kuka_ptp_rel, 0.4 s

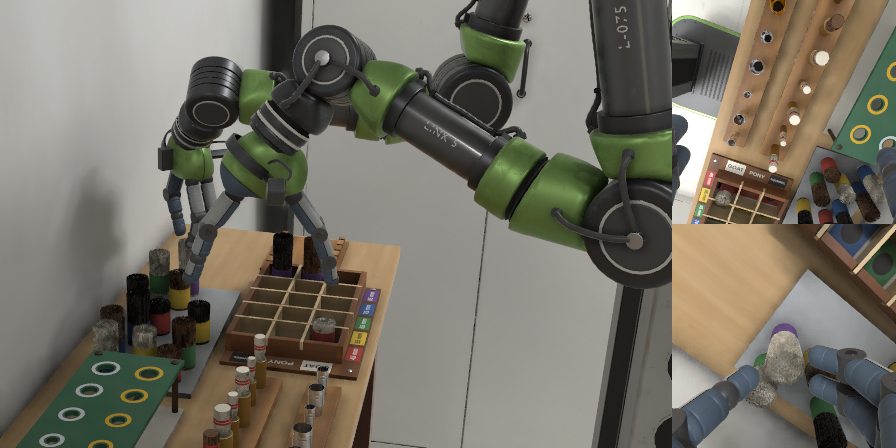R joints -9 5 89 -34 -72 -121, 543 -206 108, 0 0 -100, -70 72 0, 34, tips 0 -26 146, 12 25 146, -12 25 147. L joints -20 -22 134 -22 -79 -147, 360 161 222, 0 0 -100, 96 26 0, 126, tips 0 75 145, 12 -74 147, -12 -74 147. Torso joints 820. Base. Camera 160 1187 675, 11 -93 -36, -99 -14 5

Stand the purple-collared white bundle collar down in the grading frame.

R: PTP_REL {A1 0.09, A2 0.08, A3 -1.63, A4 -0.29, A5 1.34, A6 0.85}
R: GRIP(33.9)
